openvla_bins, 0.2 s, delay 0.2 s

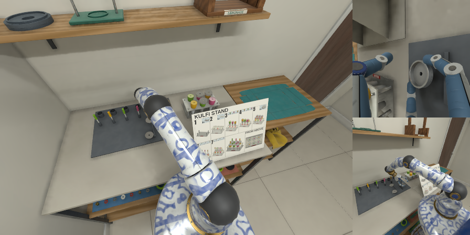R -31 39 876, 65 66 38, -65 23 72, 65, tips 0 -45 147, 29 16 150, -37 22 148. Base. Head -14 50. Camera 764, 0 -64 -77

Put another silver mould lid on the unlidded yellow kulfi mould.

127 123 132 138 124 152 112 128 128 128 128 128 128 128 128 128 128 128 128 128 128
